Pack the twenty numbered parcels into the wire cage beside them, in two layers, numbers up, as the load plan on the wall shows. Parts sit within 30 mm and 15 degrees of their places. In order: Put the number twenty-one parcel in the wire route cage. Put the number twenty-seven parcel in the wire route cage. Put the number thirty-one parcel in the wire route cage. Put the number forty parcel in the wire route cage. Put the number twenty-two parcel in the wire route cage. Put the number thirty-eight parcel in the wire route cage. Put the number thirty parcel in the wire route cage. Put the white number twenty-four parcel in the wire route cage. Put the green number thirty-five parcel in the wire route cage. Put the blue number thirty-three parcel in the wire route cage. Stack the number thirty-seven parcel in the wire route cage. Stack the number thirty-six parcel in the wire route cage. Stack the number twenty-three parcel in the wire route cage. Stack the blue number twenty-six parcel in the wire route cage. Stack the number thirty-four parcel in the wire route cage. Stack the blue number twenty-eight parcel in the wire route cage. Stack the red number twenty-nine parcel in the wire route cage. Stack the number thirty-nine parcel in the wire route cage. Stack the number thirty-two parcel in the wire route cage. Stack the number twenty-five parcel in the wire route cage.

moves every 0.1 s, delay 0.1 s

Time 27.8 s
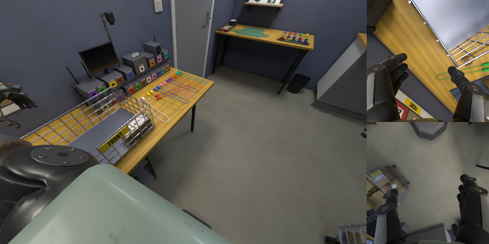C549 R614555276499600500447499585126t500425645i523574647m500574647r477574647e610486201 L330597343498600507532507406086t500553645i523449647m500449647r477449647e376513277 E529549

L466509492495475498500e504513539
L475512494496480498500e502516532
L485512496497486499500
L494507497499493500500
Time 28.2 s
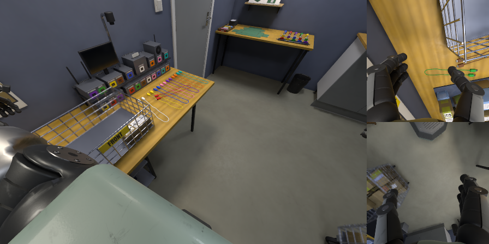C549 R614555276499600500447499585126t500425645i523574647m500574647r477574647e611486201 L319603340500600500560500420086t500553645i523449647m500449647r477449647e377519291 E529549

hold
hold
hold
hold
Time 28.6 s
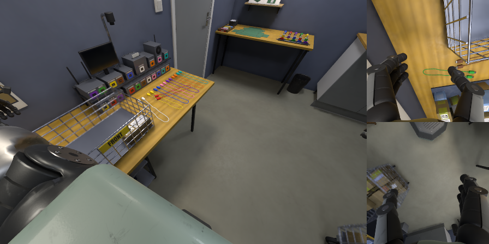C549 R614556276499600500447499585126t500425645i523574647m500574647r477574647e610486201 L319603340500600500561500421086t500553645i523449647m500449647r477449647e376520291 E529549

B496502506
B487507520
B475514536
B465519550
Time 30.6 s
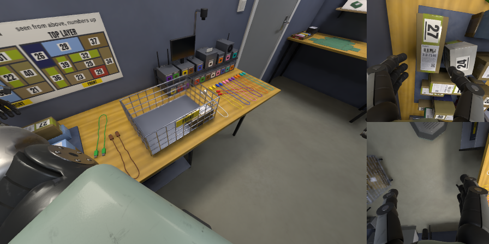C549 R614556276499600500447499584126t500425645i523574647m500574647r477574647e611486201 L319604340500600500561500421086t500553645i523449647m500449647r477449647e377520291 E529549

L501513501t500501500i500499500m500499500r500499500
L501527502500501500500t500503500i500497500m500497500r500497500
L501534502
L500533500
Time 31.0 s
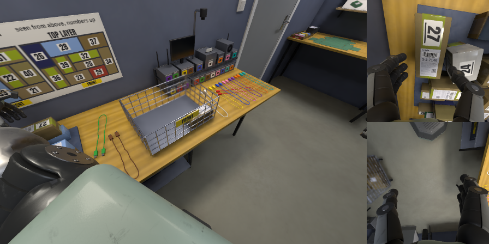C549 R614556276499600500447499584126t500425645i523574647m500574647r477574647e610486201 L319613341500600500561500420090t500555645i523447647m500447647r477447647e374525291 E529549

L501528499
L502519499
L501509498
hold
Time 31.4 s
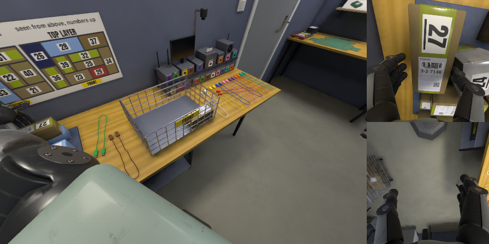C549 R614556276499600500447499585126t500425645i523574647m500574647r477574647e611486201 L319623341500600500560500420091t500556645i523446647m500446647r477446647e373530291 E529549

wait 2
Lt500494500i500503500m500503500r500503500
Lt500491500i500506500m500506500r500506500
Lt500488500i500510500m500510500r500510500
Lt500502500i500511500m500511500r500511500
Lt500501500i500499500m500499500r500499500
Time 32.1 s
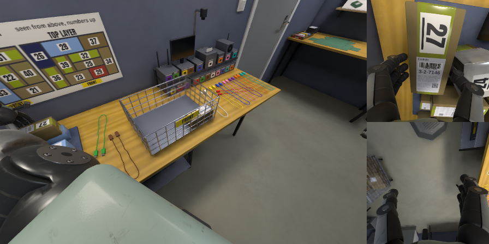C549 R614556276499600500447499584126t500425645i523574647m500574647r477574647e610486201 L319623341500600500560500420077t500548645i523453647m500453647r477453647e373530291 E529549

Lt500496500i500498500m500498500r500499500
Lt500488500i500501500m500501500r500501500
Lt500483499i500508500m500508500r500508500
Lt500485499
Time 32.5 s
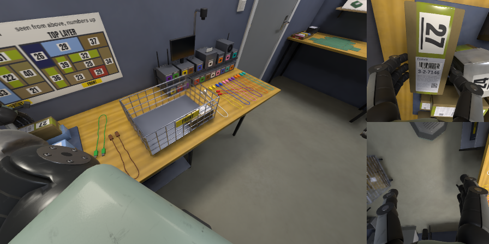C549 R614556276499600500447499584126t500425645i523574647m500574647r477574647e610486201 L319623341500600500560500420075t500547645i523454647m500454647r477453647e373530291 E529549

Lt500486498i500509499m500509499r500510499
L501491499m500509499
L501477499t500486498
L502462498500501500500
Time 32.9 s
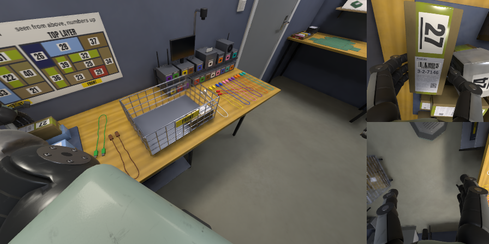C549 R614555276499600500447499585126t500425645i523574647m500574647r477574647e611486201 L319621341500600500560500420072t500546645i523456647m500456647r477456646e373528290 E529549

L506450498500503500500
L516450500500508500500
L530459503501516500500
L541470504500522500500e510468481
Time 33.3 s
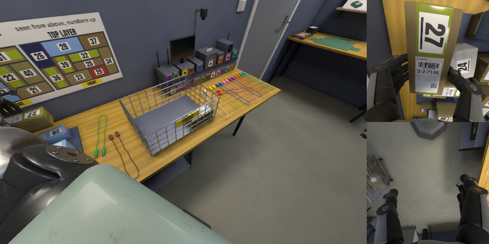C549 R614556276499600500447499585126t500425645i523574647m500574647r477574647e611486201 L324601342499600500553500415072t500546645i523456647m500456647r477456646e377515287 E529549

L547476505500527499500e511470482
L551482506500529499500e510476483
L552488506500530500500e509481485
L553493506500531500500
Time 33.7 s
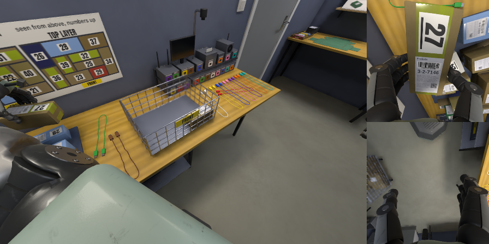C549 R614556276499600500447499585126t500425645i523574647m500574647r477574647e610486201 L345592345499600500514500401072t500546645i523456646m500456647r477456646e381504279 E529549

L554495506500531499500
L553497506500531499500
L553498507500531499500
L552498506500531499500
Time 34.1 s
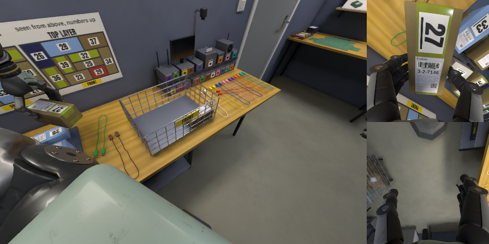C549 R614555276499600500447499585126t500425645i523574647m500574647r477574647e610486201 L368591348499600500466500406072t500546645i523456646m500456647r477456646e384499276 E529549

L552498506500530499500
L552498506500530499500
L552499506500531500500e509492511
L552499506500531500500e505499514
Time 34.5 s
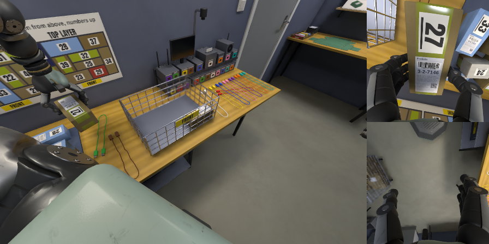C549 R614556276499600500447499585126t500425645i523574647m500574647r477574647e610486201 L391591351499600500427500432072t500546645i523456646m500456647r477456646e388496279 E529549

L553498506500531499500e501506518
L552498506500531499500
L552498507500531499500
L552499507500531500500
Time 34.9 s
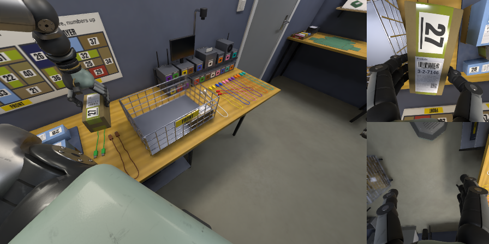C549 R614555276499600500447499584126t500425645i523574647m500574647r477574647e610486201 L414591354499600500404499473072t500546645i523456646m500456647r477456646e390496287 E529549

L552499506500530500500
L553498506500531499500
L552498506500531499500e522495526
L553498506500531499500e523498529
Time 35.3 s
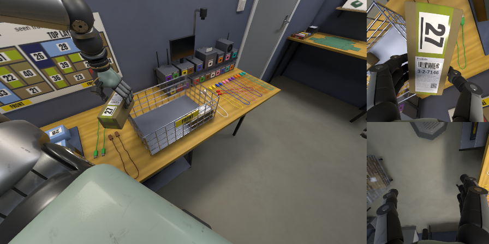C549 R614556276499600500447499584126t500425645i523574647m500574647r477574647e610486201 L437591358499600500402499520072t500546645i523456646m500456647r477456646e399493298 E529549

L551499506500530500500e523501530
L550498506500530500500e525502529
L549498506500529499500e525505529
L542498505500525499500e521507526
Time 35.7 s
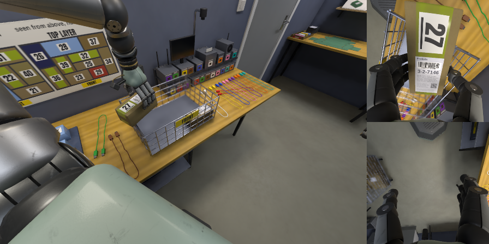C549 R614556276499600500447499584126t500425645i523574647m500574647r477574647e610486201 L459591361499600500422499562072t500546645i523456646m500456647r477456646e410494311 E529549

L533499503500520499500e518507521
L521499501500513500500e513505514
L508498500
L501498499500501499500
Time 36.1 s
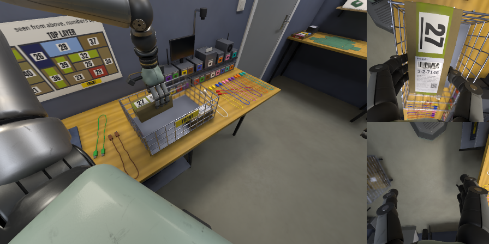C549 R614556276499600500447499584126t500425645i523574647m500574647r477574647e610486200 L472591362499600500441500581072t500546645i523456646m500456647r477456646e415496317 E529549

hold
hold
hold
hold
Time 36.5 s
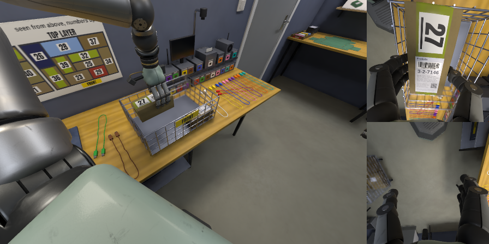C549 R614555276499600500447499585126t500425645i523574647m500574647r477574647e610486201 L472591362500600500441500581072t500546645i523456646m500456647r477456646e415496317 E529549

L499498499
L498498499
hold
hold
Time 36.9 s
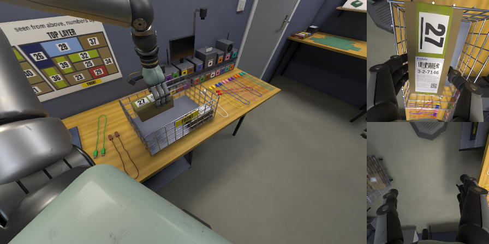C549 R614556276499600500447499585126t500425645i523574647m500574647r477574647e610486201 L472591362500600500441500581072t500546645i523456646m500456647r477456646e415496317 E529549

hold
L500512495500500502500
L500527492500499503500
L500541493
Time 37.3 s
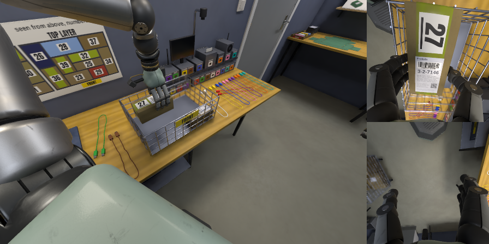C549 R614556276499600500447499585126t500425645i523574647m500574647r477574647e610486201 L472597361498600500440499580072t500546645i523456646m500456647r477456646e416498319 E529549

L500549495500499501500
L500550497
L500548498
L499542498500500500500
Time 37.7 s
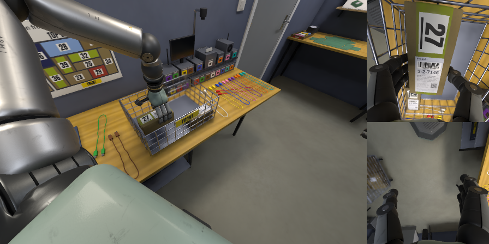C549 R614556276499600500447499584126t500425645i523574647m500574647r477574647e610486200 L472619360497600499440499580072t500546645i523456646m500456647r477456646e419506327 E529549

L499537496
L499527492
L498520488
L498514491
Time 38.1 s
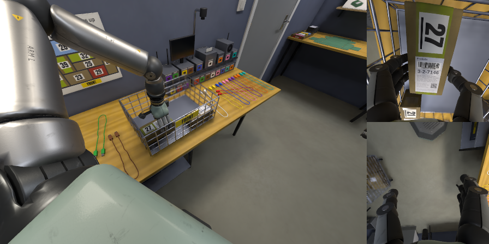C549 R614556276499600500447499584126t500425645i523574647m500574647r477574647e610486200 L471633357497600499440499580072t500546645i523456646m500456647r477456646e421513332 E529549

L499511496
L500506498
hold
hold
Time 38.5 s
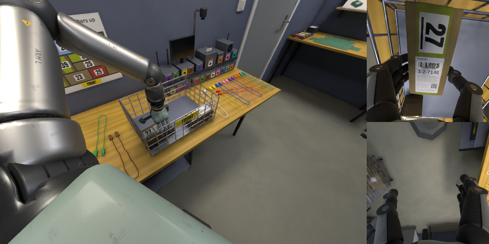C549 R614556276499600500447499585126t500425645i523574647m500574647r477574647e610486201 L471636356497600499440499580072t500546645i523457646m500456646r477456646e421514333 E529549

L500500499t500488500i500505500m500505500r500505500
Lt500496500i500502500m500502500r500502500
Lt500501500i500499500m500499500r500499500
hold
Li500499500m500499500r500499500
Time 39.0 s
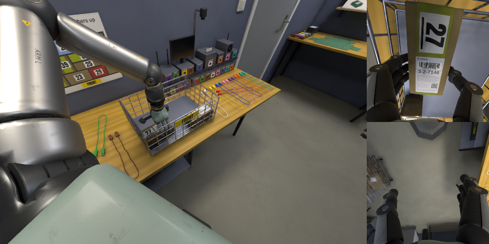C549 R614556276499600500447499585126t500425645i523574647m500574647r477574647e610486201 L471636356497600499440499580075t500549645i523456646m500456646r477455646e421515333 E529549

Lt500499500i500499500m500499500r500499500
Lt500502500i500496500m500496500r500497500
Lt500503500r500496500
Lt500503500r500497500
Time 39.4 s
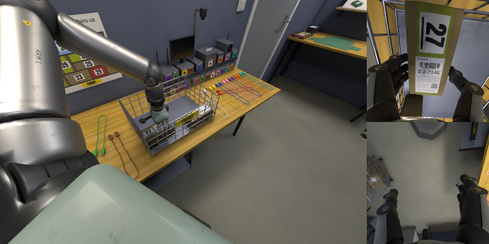C549 R614556276499600500447499585126t500425645i523574647m500574647r477574647e610486201 L471636356497600499440499580080t500550645i523453646m500453646r477453646e421514333 E529549

Lt500502500
L499498499t500500501
L496494497497501496500t500499500
L493490494494502492500
L491491491491501491500
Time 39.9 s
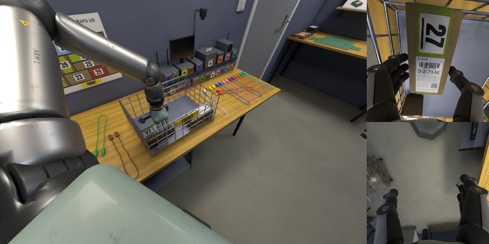C549 R614556276499600500447499585126t500425645i523574647m500574647r477574647e609486200 L470635355501600496440504580082t500551645i523452646m500452646r477451646e415515331 E529549

L492493490489501490500
L496494492488500490500
L500494495487500491500
L502495496487500491500
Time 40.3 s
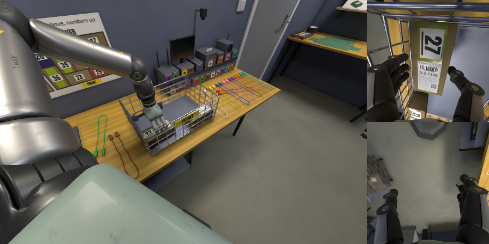C549 R614555276499600500447499585126t500425645i523574647m500574647r477574647e610486201 L468632352515597480443526578082t500552645i523452646m500451646r477451646e406519328 E529549

L502495496487500491500t500498500
L502495496487500491500
L502495495487500491500
L502496495489500492500t500497500
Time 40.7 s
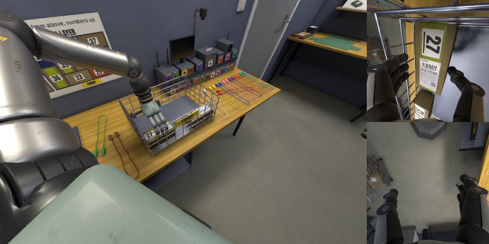C549 R614556276499600500447499585126t500425645i523574647m500574647r477574647e610486200 L469630350528588461448548571082t500552645i523452646m500451646r477451646e405523329 E529549

L502497496492500494500
L502498497496500496500t500497501
hold
hold
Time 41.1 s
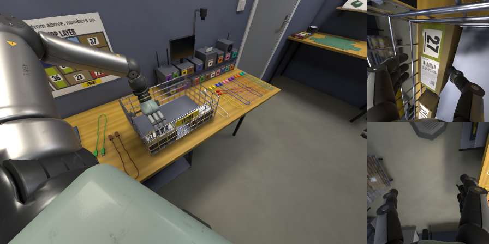C549 R614556276499600500447499585126t500425645i523574647m500574647r477574647e610486200 L470629349535581452453559565081t500550645i523452646m500451646r477451646e405525329 E529549

hold
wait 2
L501499498t500499500
Lt500500499
Lt500500499
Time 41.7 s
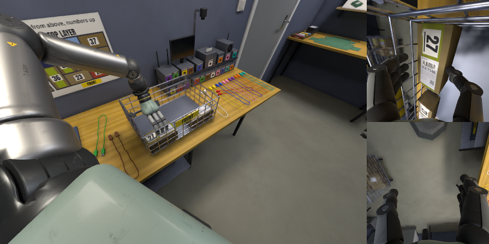C549 R614555276499600500447499585126t500425645i523574647m500574647r477574647e610486200 L471629349535581452453559565080t500549645i523452646m500451646r477451646e405525330 E529549

hold
Lt500501500
L499499499t500499500i500502500m500502500r500502500
L498496502t500497500
L496492504t500491500i500505500m500505500r500505500
L496486504t500499500i500501500m500501500r500502500
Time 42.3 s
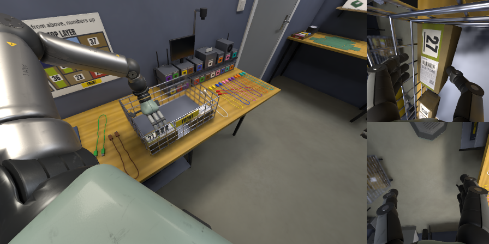C549 R614556276499600500447499585126t500425645i523574647m500574647r477574647e610486201 L470628350535581452453559566078t500548645i523453646m500453646r477453646e405524329 E529549

L496479503
L497468502r500499500
L495459500500499501500
L484457501501495502500e486487482
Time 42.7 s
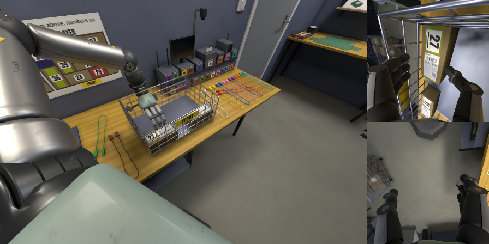C549 R614556276499600500447499585126t500425645i523574647m500574647r477574647e610486200 L468617351535581453453559565076t500547645i523454646m500454646r477454646e403518325 E529549

L470460503502491502500
L458467504503488503500
L451476504504487504500
L448484502504486505500e478493469
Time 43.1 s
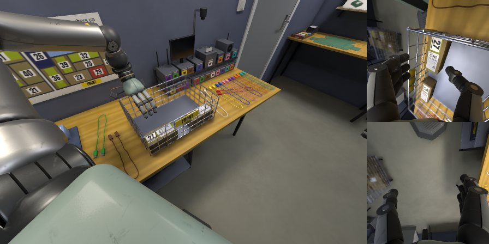C549 R614555276499600500447499584126t500425645i523574647m500574647r477574647e610486201 L454601354539584462441554560076t500548645i523454646m500454646r477454646e390517312 E529549

L447490500503485506500e485483467
L445494499503485506500e486486468
L444496497503485506500e486493470
L444498495503485506500e487495471
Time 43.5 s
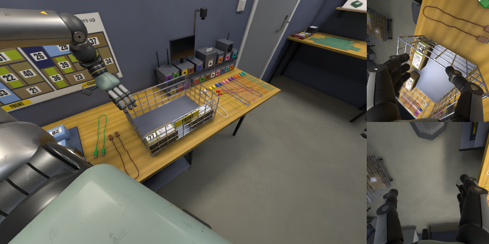C549 R614556276499600500447499585126t500425645i523574647m500574647r477574647e610486201 L431597355540588475425547547076t500548645i523454646m500454646r477454646e383513298 E529549

L445499493503486506500e490494472
L447500491502486506500e494492474
L447499490502486506500e496493476
L447498488502486506500
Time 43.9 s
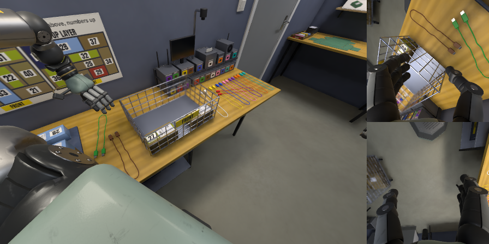C549 R614556276499600500447499584126t500425645i523574647m500574647r477574647e610486201 L407597353537592487413539531076t500548645i523454646m500454646r477454646e379510285 E529549

L447498486501486506500
L447498484501486506500
L448499482501487506500
L449499481500487506500
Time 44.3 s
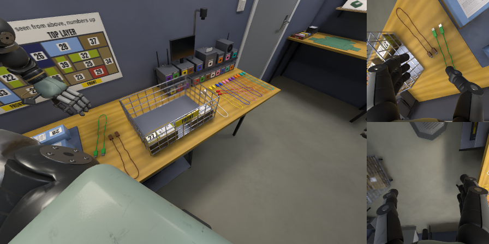C549 R614555276499600500447499584126t500425645i523574647m500574647r477574647e610486201 L383597347531595496406531512076t500548645i523454646m500454646r477454646e378508276 E529549

L450498479500486506500
L451499477500487506500
L451499475500487506500
L453499474499487506500
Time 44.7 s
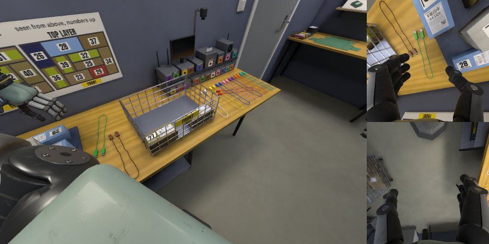C549 R614555276499600500447499584126t500425645i523574647m500574647r477574647e610486201 L360597338523597502403523492076t500548645i523454646m500454646r477454646e378507269 E529549

L454498473499487506500
L454498472499487506500
L455498470498487505500
L456499468498487505500
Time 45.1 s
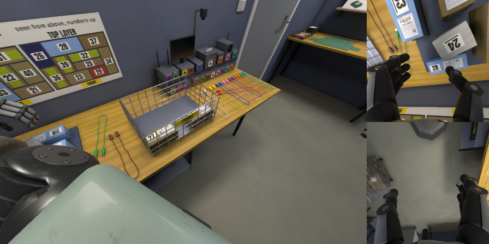C549 R614555276499600500447499585126t500425645i523574647m500574647r477574647e610486201 L339596327514599504405515473076t500548645i523454646m500454646r477454646e377507266 E529549

L457500467498487506500
L458500465498487506500
L460502464498487505500
L465508466498488504500
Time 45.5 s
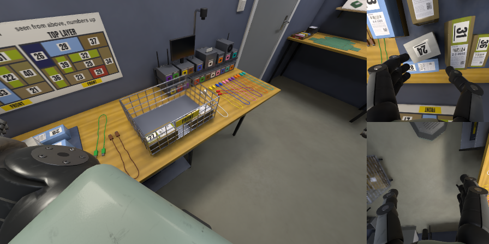C549 R614555276499600500447499584126t500425645i523574647m500574647r477574647e610486201 L320597313506600503412507454076t500548645i523454646m500454646r477454646e376509265 E529549

L469514469497489504500
L479517478497491504500
L489516488498494503500
L496509494499497502500
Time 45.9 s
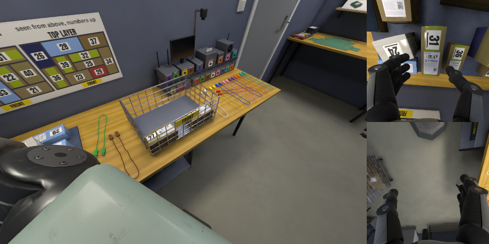C549 R614555276499600500447499585126t500425645i523574647m500574647r477574647e611486201 L308603302501600500419501441076t500548645i523454646m500454646r477454646e373514264 E529549

L499502497500499501500
hold
hold
L499510497t500501500i500498500m500499500r500498500
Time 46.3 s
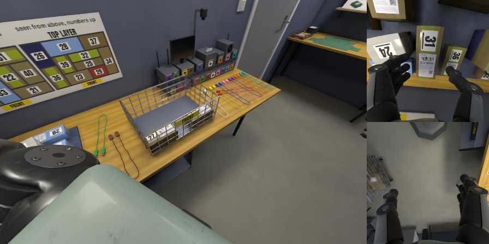C549 R614555276499600500447499585126t500425645i523574647m500574647r477574647e610486201 L307605301499600500421499439076t500548645i523454646m500454646r477454646e373515264 E529549

L498522496500501499500t500503500i500497500m500497500r500497500
L498528497
L499528498i500498500
L500522498
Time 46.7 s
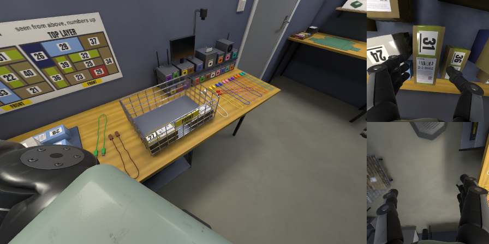C549 R614555276499600500447499584126t500425645i523574647m500574647r477574647e610486202 L306615300501600500420500440080t500550645i523452646m500452646r477452646e370521264 E529549

L501515498
L500507498
L499502498
hold
